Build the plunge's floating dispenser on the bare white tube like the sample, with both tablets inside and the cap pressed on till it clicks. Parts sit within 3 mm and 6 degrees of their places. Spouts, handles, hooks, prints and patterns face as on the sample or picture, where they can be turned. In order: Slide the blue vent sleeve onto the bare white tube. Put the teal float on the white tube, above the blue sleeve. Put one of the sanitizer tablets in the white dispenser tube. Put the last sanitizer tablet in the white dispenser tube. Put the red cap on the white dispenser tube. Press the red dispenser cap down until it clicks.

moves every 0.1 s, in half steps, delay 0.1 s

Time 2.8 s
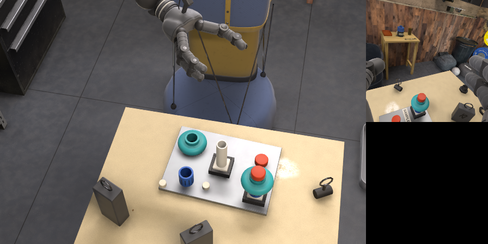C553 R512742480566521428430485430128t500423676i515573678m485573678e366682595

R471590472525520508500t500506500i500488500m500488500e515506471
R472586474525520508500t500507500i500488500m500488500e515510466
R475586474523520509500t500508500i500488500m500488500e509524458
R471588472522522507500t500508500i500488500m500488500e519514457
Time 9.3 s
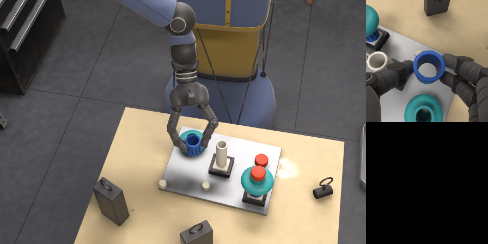C553 R496811468506577436400500491038t500470676i515530678m485531678e402689553

R576440503500512503500e591456493
R568470502501510502500e582476485
R551500501500510500500e566494478
R530516501
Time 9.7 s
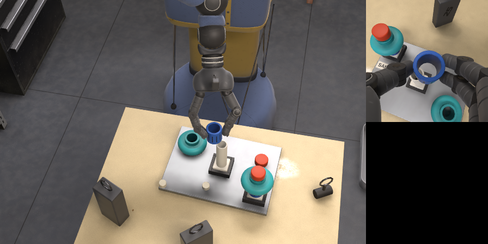C553 R511799469500577436400500500038t500470676i515530678m485531678e421679553

R513516502
R503510503
hold
hold
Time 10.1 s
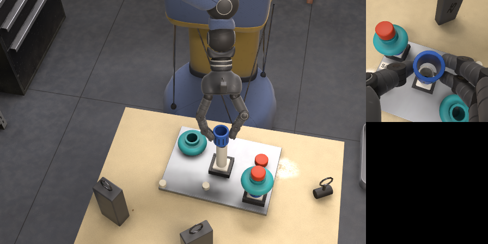C553 R514803469498576436400500503038t500470676i515530678m485531678e427680550

hold
R506506500500502500500
R507512499
R506516500
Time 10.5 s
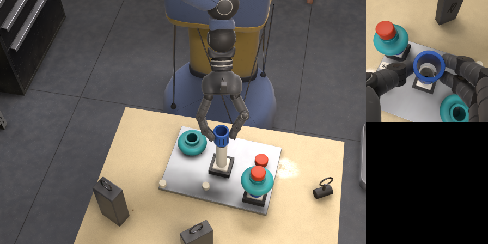C553 R515803469498576436400500503038t500470676i515530678m485531678e427680549

R501516502498500501500
R501518502
R503518503
R503510503
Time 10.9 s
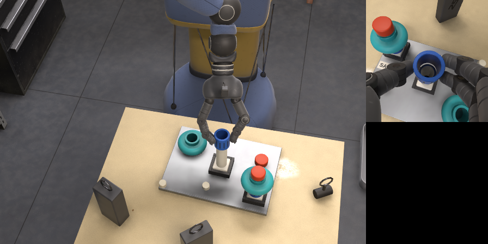C553 R515808468498576435400500503038t500470676i515530678m485531678e429682547

hold
hold
R501516502
R503538500e504524480
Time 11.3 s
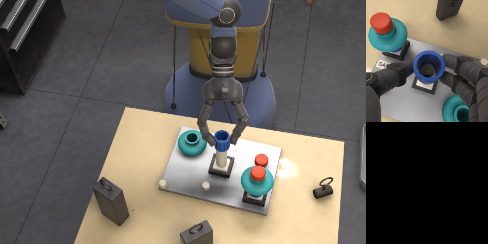C553 R515809468498576435400500503038t500470676i515530678m485531678e429683546

R503556500e509534474
R501566502e511542467
R501570502e510546465
R503564503e510546468
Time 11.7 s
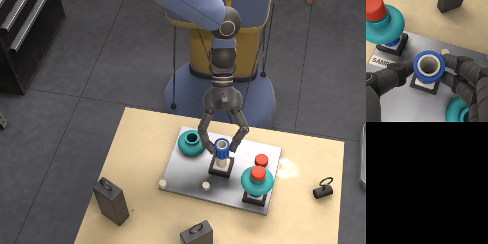C553 R515821468498576435400500503038t500470676i515530678m485531678e432689541

R503548503e506536476
R503530503e501524483
R501512502e499514490
R501504502t500506499i500494499m500494499
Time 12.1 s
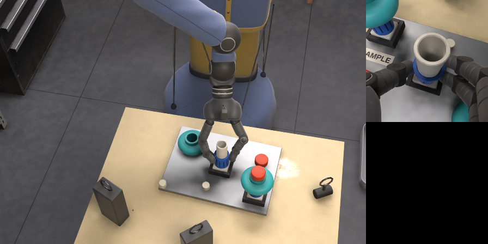C553 R515832468498576435400500503038t500470676i515530678m485531678e434696536

Rt500502500i500498500m500498500
R501498502t500499500i500501500m500501500
R501494502t500498500i500503500m500502500
R503492503t500501500i500500499m500501500
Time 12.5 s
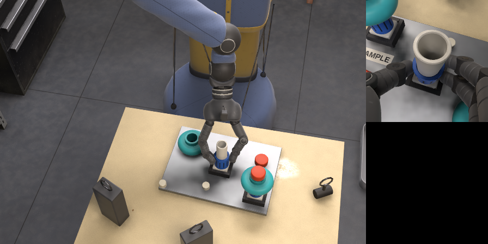C553 R515833468498576435400500503040t500469677i515531678m485531678e434697535

R502482506t500500499i500501500m500501500
R499474514500498500500t500494500i500506500m500506500
R494472539498492501500t500483500i500516500m500514500
R485474566498486504500t500476500i500523500m500521500
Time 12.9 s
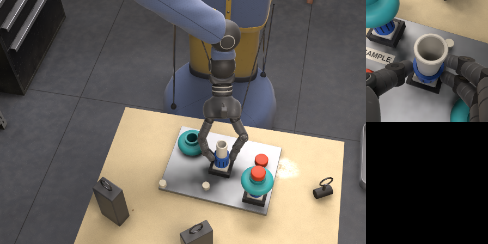C553 R515830470498576435400500503044t500467676i515533678m485534678e433695537

R467480578498480507500t500474500i500525500m500525500e448474534
R450488574498478507500e426482537
R434494552498480504500e398500537
R426498527498482504500
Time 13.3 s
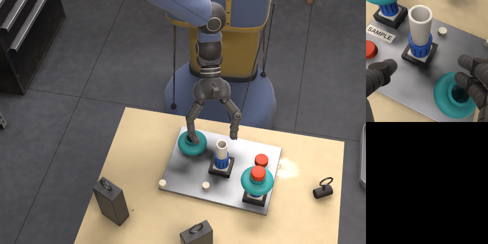C553 R508826485504575434401496489098t500439677i515559678m485559679e422689544

R434508512500484506500
R453516506500488506500
R477518501500492503500
R493516501
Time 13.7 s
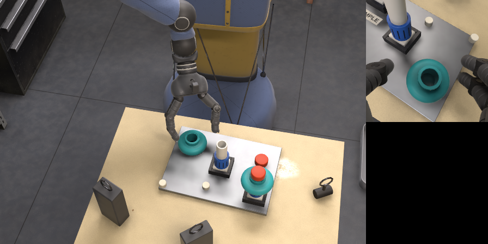C553 R494828489510574434403492477104t500436676i515562678m485562678e401693551

R500508503500498500500
hold
hold
hold
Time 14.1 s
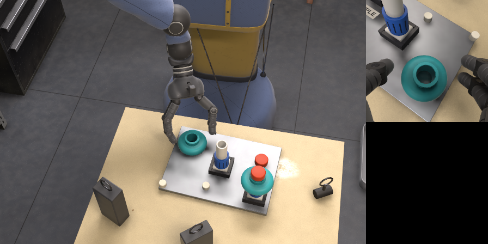C553 R492830489511574434404492475104t500436676i515562678m485562678e398696551

R503512500
R503526500e503522485
R503538500
R501540502t500506500i500496500m500497500
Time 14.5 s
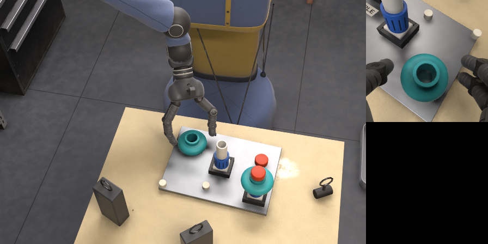C553 R492833489511575434403492475104t500436676i515562678m485562678e398698549

R501532502t500507500i500488500m500489500
R501520502t500507500
Rt500501500i500499500m500499500
Rt500512500i500494500m500493500
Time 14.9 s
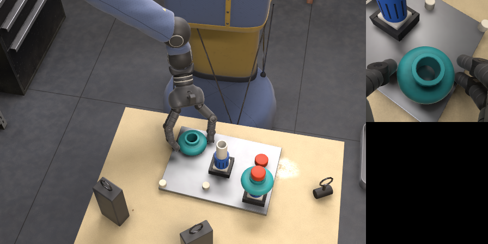C553 R492840488511574434404492475090t500442676i515553678m485555678e399704545

R504502502500500500500t500524498i500485499m500484499
Rt500532494i500477497m500476497
R501498502t500524496i500485498m500477498
R501488502t500524496i500488499m500475498
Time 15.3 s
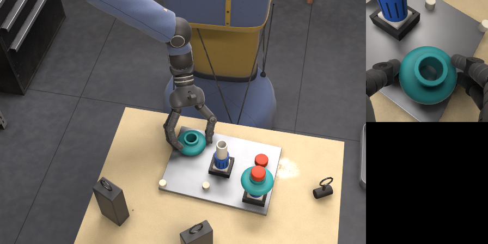C553 R492841489510574434404491475079t500449676i515544677m485557678e400704544

R501472502t500517498i500494500m500480499
R503444500t500511499i500499500m500484499e489462530
R503420500t500508499i500501500m500487499e490444543
R510408497t500506500i500503500m500488500e491442545
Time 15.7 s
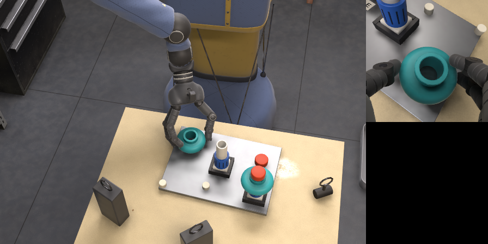C553 R492837488511574434404492475078t500449676i515543678m485557678e399699548

R518404487t500504500i500503500m500490500e495444544
R529408475t500503500i500504500e509452535
R541416465m500491500e521460521
R550426454t500505499i500499500m500488499e532468507
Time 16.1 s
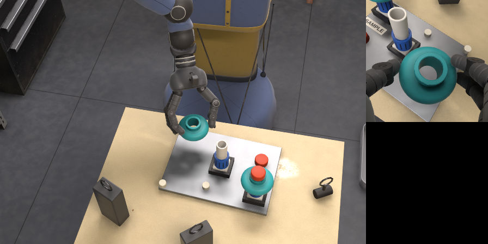C553 R496815485511574434404492475082t500448677i515546678m485557678e400686557

R556438449t500508499i500496500m500486499e540478495
R559454446t500511499i500495500m500485499e545490485
R556468449m500487500e546498479
R546494461t500510500i500498500m500489500e538510473
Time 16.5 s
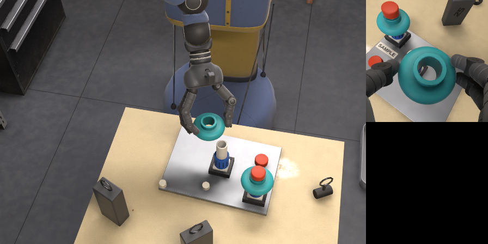C553 R507802474510575434403492475081t500447676i515545678m485556678e409680557

R533514474t500508500i500501500m500490500e526518469
R518522487t500506500m500491500
R507516496t500505500i500502500
hold
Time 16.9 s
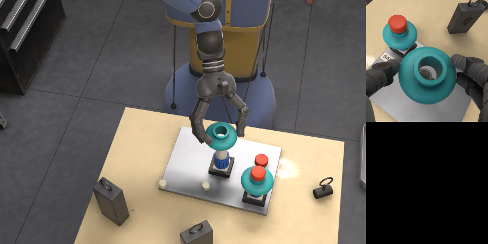C553 R514803467510575434403492475081t500447677i515545678m485556678e417682552

R501500504t500506500i500501500
Rt500508500i500498500m500488500
Rt500509499i500497500m500487499
R503500500
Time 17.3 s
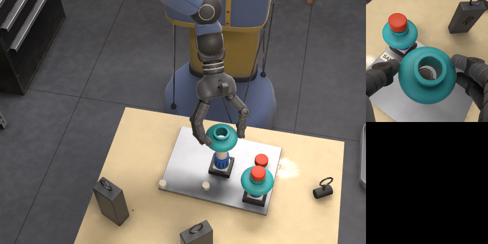C553 R514804467511574434404492475082t500447677i515546678m485556678e417683551

R503506500497498500500m500489500
R504512502496498498500i500499500
R504516502t500507500i500501500m500490500
R504516502t500506500m500491500
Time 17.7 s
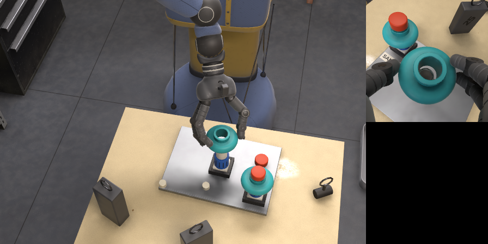C553 R515806467512573433404492474081t500447677i515544678m485556678e416684550

R504518502498500501500t500505500
R501518502t500506500
R501512502t500507500m500489500
Ri500499500m500487500
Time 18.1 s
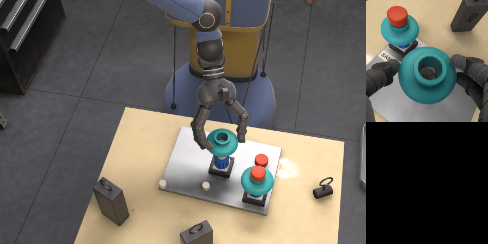C553 R515811467511573432404491474081t500447677i515545678m485556678e417687548

Rt500508499
Rm500489499
R504498502i500499500
R504510502
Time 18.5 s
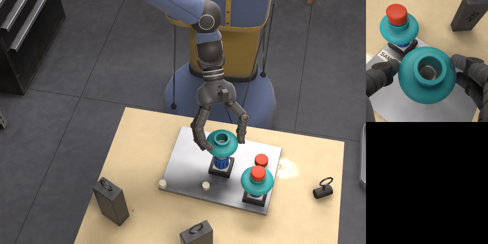C553 R515811467511573432404491474081t500447677i515545678m485556678e417687547

R501526502t500507500m500490500e504516486
R501540502t500506500i500499500e506524482
R503544503i500501500m500491500
R501536502
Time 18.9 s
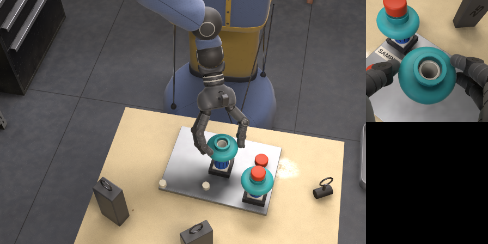C553 R515818467511573432404491474081t500447677i515545678m485556678e419690545

R501520502
R501508502t500507500i500499500m500490500
Rt500505500m500492500
Rt500502500i500499500m500497500
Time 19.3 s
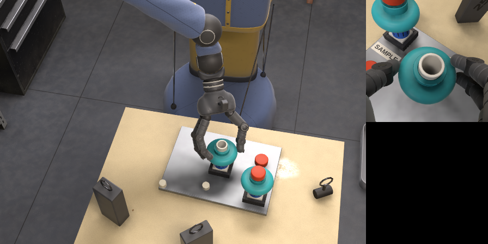C553 R515823467511573432404491474081t500447677i515545678m485556678e419693542

Rt500499500i500501500m500501500
R504494502t500498500i500503500m500502500
R504490502t500497500i500504500m500503500
R501478502t500496500i500505500m500504500
R501464502t500504500i500495500m500496500
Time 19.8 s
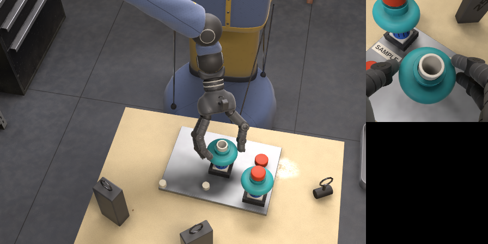C553 R515822467512573432404491474085t500445677i515547678m485558678e419693542

R501436502t500512500i500488500m500488500e492464528
R497412500500500503500
R482404494500498506500t500512500i500488500m500488500
R461420488501496507500t500512500i500488500m500488500
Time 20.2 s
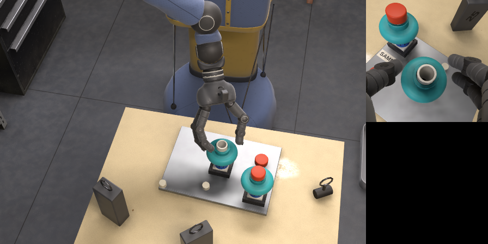C553 R514809467511573432404491474070t500453677i515539678m485550678e417685549

R434468478501496507500t500512500i500489500m500488500e442498531
R417518471499496508500t500512500i500495500m500488500e438522514
R412548470499496508500t500506500i500496500m500488500e438540501
R414554473499496508500t500506500i500498500m500489500e438546498
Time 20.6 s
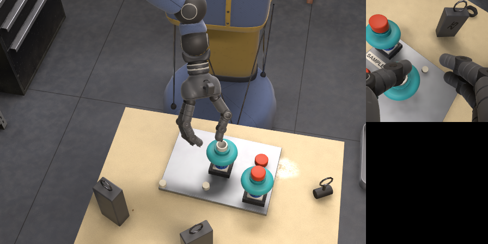C553 R503800464509574433405486472046t500465677i515528678m485539678e406683556

R417556474499496508500t500504499i500496500m500498500e441548498
R420558474499496508500t500512496i500491498m500495498e439556497
R425562477499496508500t500503499i500499499m500497499e427584489
R433566481499498508500t500506499i500496499m500493499e433588486
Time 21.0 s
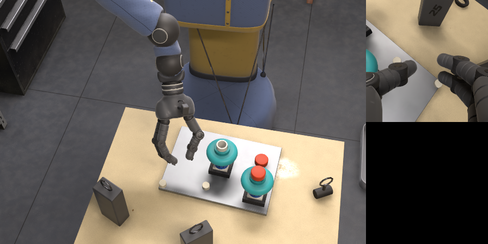C553 R482815456507574433407480468029t500474676i515523678m485529678e393693556

R453564485501498507500t500495502i500505501m500499501e463562487
R477552491
R492536497498500504500e485538486
R497522500e485538489
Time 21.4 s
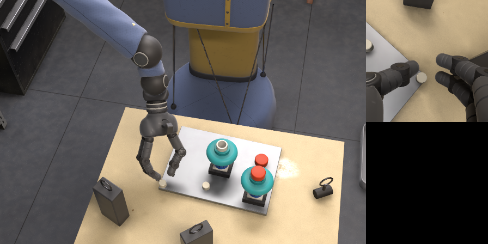C553 R471828453505575434409476466025t500476676i515523677m485524678e384707553

R500510503
R501500502500500500500
hold
hold
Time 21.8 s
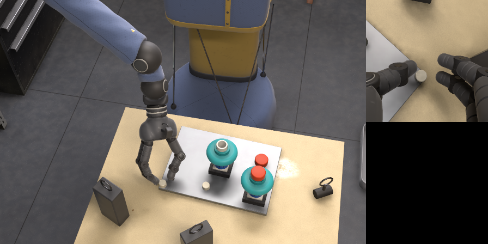C553 R470832453504574433409474466030t500473676i515525678m485525678e382711552

R503510503
R503522503
R503528500
R503530500t500504500i500497500m500496500
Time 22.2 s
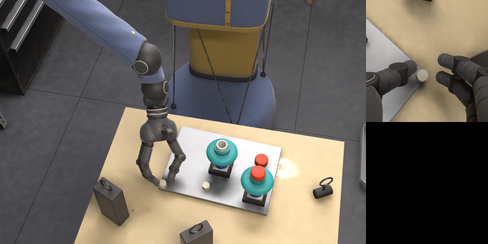C553 R470835453504575434409475466030t500473676i515525678m485525678e383713551

R501524502t500510500i500490500m500495500
R503516503t500505500
Rt500505500i500496500m500495500
Rt500503500i500497500m500495500
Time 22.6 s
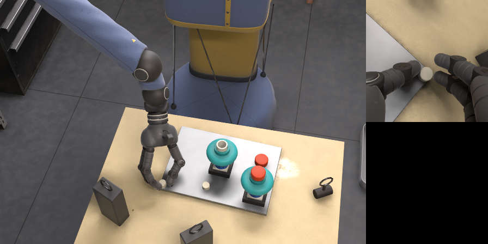C553 R470841453504575433409475466017t500480676i515518678m485521678e383716549

Rt500503499i500499499m500498499
Rt500507497i500495498m500495498
R501496502t500511495i500493497m500492496
R504484502t500506498i500497499m500494498
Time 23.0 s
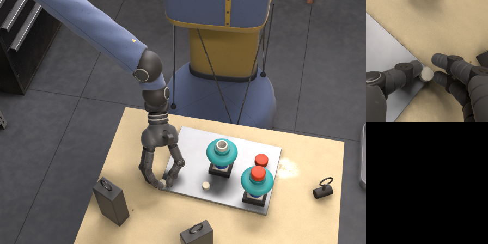C553 R470841453504575433409475466014t500482676i515515677m485521678e383717549

R511466504t500502500i500501501m500495499
R531442508t500501500m500494498e518462506
R553424513i500501501e537448500
R571420515t500503499m500494498e553444494
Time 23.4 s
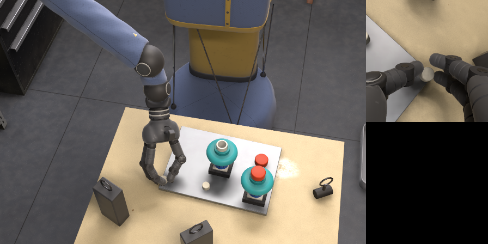C553 R473834453504574433409475466012t500483676i515513677m485521678e385712550

R582426519
R588428520t500504499i500499500
R588430520
R585434519e567452495
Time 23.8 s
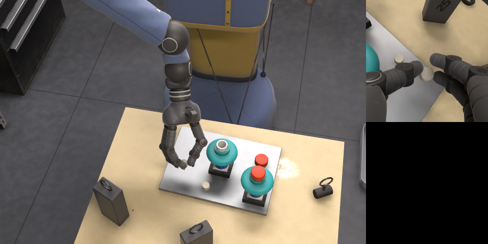C553 R490818457504574433409475466012t500483676i515513677m485521678e398699548

R584438518
R575450517
R560468515
R538490507
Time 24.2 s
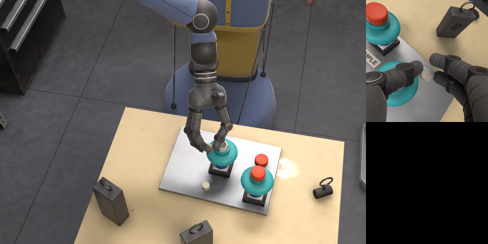C553 R507805461504574433409474466012t500483676i515513677m485521678e413689548

R522504505
hold
R503500503500498500500
hold
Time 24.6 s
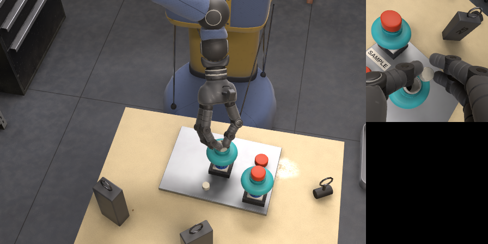C553 R513805462504575433409475467012t500483676i515513677m485521678e418688546

hold
R511500516
R518502530
R516506528
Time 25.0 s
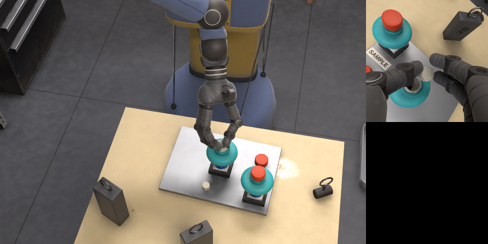C553 R513805463504575434410475466012t500483676i515513677m485521678e418688546

R511512519e513500494
R507514508e510504494
R503512503e503510492
R501512502e498514491
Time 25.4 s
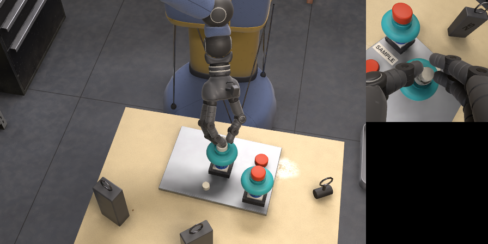C553 R516807467504574433410475466012t500483676i515513677m485521678e421688545

R501508502
R501504502
hold
hold
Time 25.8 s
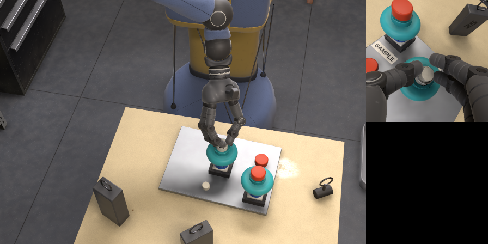C553 R516810467504575433410475466012t500483676i515513677m485521678e421689544

Rt500503499m500496499
R503496503t500501500m500499500
R503494503t500499500i500501500m500501500
R503490500500502500500
R502480499502504499500t500498500i500502500m500501500
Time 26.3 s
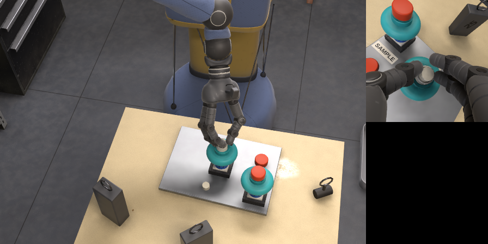C553 R516809467504575433410475466013t500482676i515513677m485522678e421689545

R499472496504508499500t500497500i500504500m500503500
R492472488507516499500t500492500i500510501m500507500
R489482481510522497500i500510501m500505500
R489494478513528494500i500508501m500501500
